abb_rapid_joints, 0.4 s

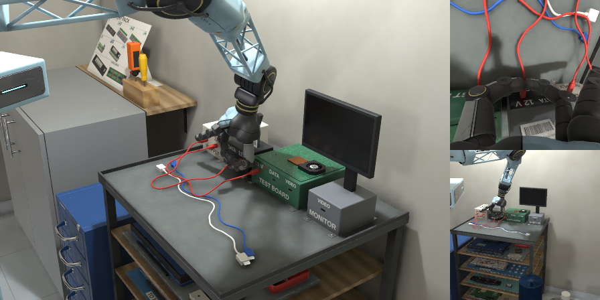R joints -31 79 48 82 -48 47 -70, 355 670 46, -28 5 -96, -89 37 27, 0, tips 0 -13 158, 30 124 158, 0 8 161, -30 126 155. Torso joints 679. Base. Camera 1010 -476 676, -46 79 -41, 86 51 0
MoveAbsJ [-31.3,79.2,48.3,81.7,-48.4,47.4,-69.6], vmax, fine, tool0;
g_MoveTo 0.0;
Set_thumb [0.0,-12.6,158.4];
Set_index [30.3,123.7,157.9];
Set_middle [0.0,7.6,160.7];
Set_ring [-30.3,126.3,155.4];
Set_torso [679.3];
Set_base [0.0,0.0,0.0];

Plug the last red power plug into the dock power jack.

MoveAbsJ [-31.2,78.8,48.1,82.6,-48.6,46.7,-69.5], vmax, fine, tool0;
Set_thumb [0.0,-2.0,151.6];
Set_index [30.3,126.7,154.8];
Set_middle [0.0,-8.0,150.1];
Set_ring [-30.3,125.9,155.8];
